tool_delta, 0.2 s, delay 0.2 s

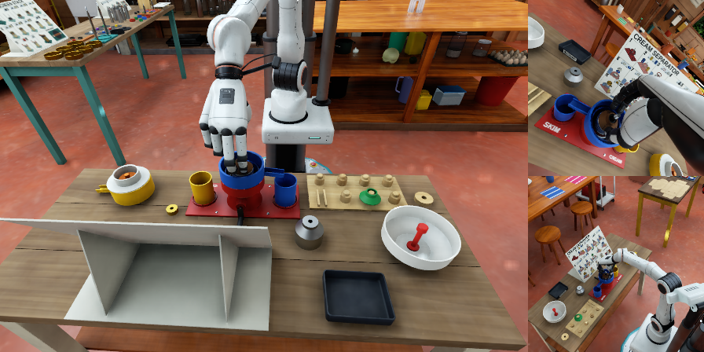R -72 433 581, 1 100 1, -6 1 -100, 46, tips 21 33 176, 33 100 178, 9 100 178, -14 57 94, -30 56 85. Camera 1328, -1 65 76, 100 2 0

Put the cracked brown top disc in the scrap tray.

R500500499500500500489t500505500i500493500m500493500r500500500l500500501
